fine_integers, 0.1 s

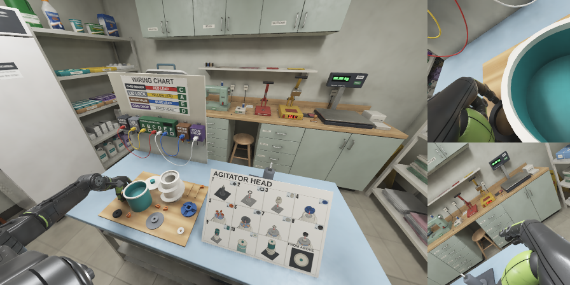R 440 -365 471, 40 83 -38, 90 -44 -4, 96, tips 15 -12 123, 21 106 124, 4 106 125, -13 107 122, -28 104 102. L 370 664 23, 2 -3 -100, -94 -34 -1, 45, tips 15 -5 125, 15 -86 126, 6 -44 63, -10 -42 57, -22 -41 51. Base. Camera 102 37 651, 77 35 -53, 41 -91 0
44018,-36504,47052,-18849,-11349,-12253,9600,1494,-1201,12307,2111,10563,12425,394,10632,12533,-1255,10667,12163,-2814,10435,10223,36977,66450,2340,25620,-17911,532,4492,1496,-541,12487,1491,-8628,12606,605,-4439,6342,-1030,-4151,5660,-2171,-4133,5126,0,0,0

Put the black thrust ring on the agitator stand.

44049,-36456,47060,-18850,-11351,-12251,9600,1492,-1200,12307,2112,10562,12425,393,10631,12533,-1256,10666,12164,-2815,10434,10224,36902,66426,2084,25612,-17902,529,2956,1517,-1140,12508,1526,-8182,12626,601,-4449,6345,-1035,-4241,5659,-2105,-4060,5176,0,1,0
